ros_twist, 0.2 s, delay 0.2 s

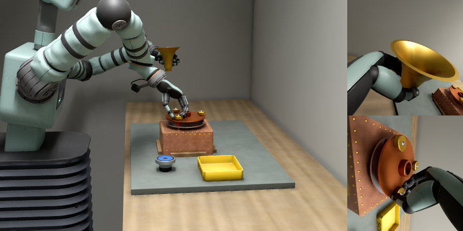R 490 -169 983, 14 -60 -79, 92 37 -12, 10, tips 26 31 101, 17 59 105, 4 46 104. L 497 300 1079, 0 -95 -31, -100 0 0, 29, tips 13 -18 104, 20 -59 105, 6 -60 105. Base. Camera 349 -1661 1363, 8 97 -25, 100 -9 -1

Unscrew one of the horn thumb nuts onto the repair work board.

right_twist: {linear: {x: 0.000, y: 0.000, z: 0.000}, angular: {x: 0.00, y: 0.00, z: 0.00}}
right_gripper: {position: 0.000}
right_thumb: {thumb_x: 0.009, thumb_y: -0.038, thumb_z: 0.031}
right_index: {index_x: 0.000, index_y: 0.033, index_z: 0.015}
right_middle: {middle_x: 0.002, middle_y: 0.016, middle_z: 0.010}
left_twist: {linear: {x: 0.000, y: 0.000, z: 0.000}, angular: {x: 0.00, y: 0.00, z: 0.00}}
left_gripper: {position: 0.014}
left_thumb: {thumb_x: 0.000, thumb_y: 0.000, thumb_z: 0.000}
left_index: {index_x: 0.000, index_y: 0.000, index_z: 0.000}
left_middle: {middle_x: 0.000, middle_y: 0.000, middle_z: 0.000}
cmd_vel: {linear: {x: 0.000, y: 0.000}, angular: {z: 0.00}}
